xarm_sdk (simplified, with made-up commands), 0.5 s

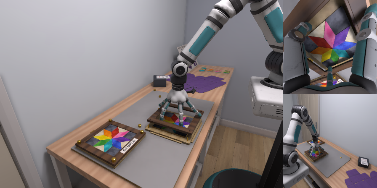R 487 192 70, 0 -1 -100, 9 100 -1, 155, tips 0 -82 147, 110 -35 132, 52 71 147, -51 71 147, -112 -36 130. Base. Camera 295 937 520, 43 -81 -40, -89 -46 -3
arm.set_servo_cartesian([486.8, 192.3, 69.8, -179.5, -0.1, 175.1])
arm.set_gripper_position(835)
arm.move_thumb(0.0, -81.7, 146.8)
arm.move_index(109.8, -35.3, 132.1)
arm.move_middle(51.9, 71.1, 147.0)
arm.move_ring(-51.1, 70.9, 146.7)
arm.move_little(-112.1, -36.2, 129.9)
base.move(0.0, 0.0, 0.0)

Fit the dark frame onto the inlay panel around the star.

arm.set_servo_cartesian([490.5, 212.1, 67.1, -179.9, -0.1, 175.1])
arm.set_gripper_position(850)
arm.move_thumb(0.0, -99.6, 140.2)
arm.move_index(113.2, -36.4, 128.6)
arm.move_middle(59.0, 86.0, 139.1)
arm.move_ring(-55.9, 81.9, 141.7)
arm.move_little(-113.8, -36.8, 128.1)
base.move(-0.1, 0.0, 0.0)
